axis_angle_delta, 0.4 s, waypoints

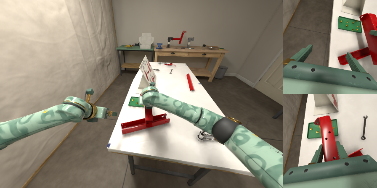R 649 -40 129, 67 0 -74, 0 -100 1, 40. L 545 200 149, 65 -14 -74, -20 -98 1, 110. Base. Head 0 35. Camera 181 1 530, 82 0 -58, 0 -100 0

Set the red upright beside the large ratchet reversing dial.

right position: -0.1 0.0 0.2; rotation: 0.88 -0.48 -0.01 0.2; gripper: 3.0
left position: -0.1 0.0 0.0; rotation: 0.57 -0.82 -0.07 0.1
base: -4.2 -3.5 -2.5
